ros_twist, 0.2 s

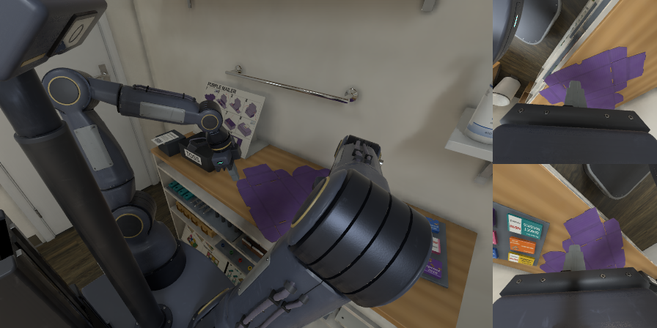R 439 -174 942, 15 21 -97, -69 73 5, 0. L 360 109 954, 22 -14 -97, 79 61 9, 0. Base. Camera -38 -356 1433, 57 59 -58, 70 -71 -3

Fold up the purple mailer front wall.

right_twist: {linear: {x: 0.095, y: 0.206, z: -0.068}, angular: {x: 0.11, y: -0.17, z: 0.56}}
right_gripper: {position: 0.000}
left_twist: {linear: {x: -0.066, y: 0.095, z: -0.052}, angular: {x: -0.03, y: -0.20, z: -0.72}}
left_gripper: {position: 0.000}
cmd_vel: {linear: {x: 0.000, y: 0.000}, angular: {z: 0.00}}
